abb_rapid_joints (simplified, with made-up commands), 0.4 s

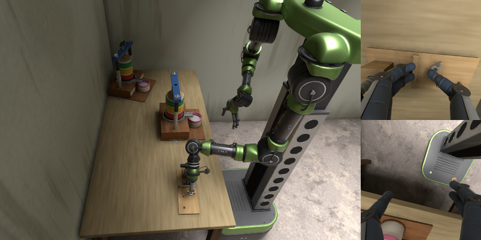R joints -71 -53 126 -26 -103 -40, 120 -251 74, 0 0 -100, -38 93 0, 115, tips 0 -67 145, 12 65 147, -12 65 147. L joints -15 -3 91 -39 -97 -79, 430 199 43, 1 0 -100, 3 100 0, 23, tips 0 21 146, 12 -19 147, -12 -19 146. Torso joints 649. Base. Camera 612 874 1135, -11 -73 -68, -99 10 6
T_ROB_R: MoveAbsJ [-70.7,-53.1,125.8,-26.0,-103.4,-40.5], v10, fine, tool0;
T_ROB_R: g_MoveTo 114.6;
T_ROB_R: Set_thumb [0.0,-66.7,145.2];
T_ROB_R: Set_index [11.5,65.0,146.7];
T_ROB_R: Set_middle [-11.5,65.0,146.7];
T_ROB_L: MoveAbsJ [-14.9,-3.2,91.4,-39.2,-96.6,-78.6], v10, fine, tool0;
T_ROB_L: g_MoveTo 23.4;
T_ROB_L: Set_thumb [0.0,21.3,145.8];
T_ROB_L: Set_index [11.5,-19.3,147.0];
T_ROB_L: Set_middle [-11.5,-19.0,146.3];
Set_torso [649.0];
Set_base [0.0,0.0,0.0];

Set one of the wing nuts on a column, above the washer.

T_ROB_R: g_MoveTo 115.3;
T_ROB_R: Set_thumb [0.0,-66.6,145.3];
T_ROB_R: Set_index [11.5,65.3,146.7];
T_ROB_R: Set_middle [-11.5,65.3,146.6];
T_ROB_L: MoveAbsJ [-12.0,-3.8,97.4,-39.8,-100.5,-82.4], v80, fine, tool0;
T_ROB_L: g_MoveTo 23.1;
T_ROB_L: Set_thumb [0.0,21.2,146.2];
T_ROB_L: Set_index [11.5,-19.4,146.9];
T_ROB_L: Set_middle [-11.5,-19.2,146.3];
Set_base [-0.2,0.2,0.0];
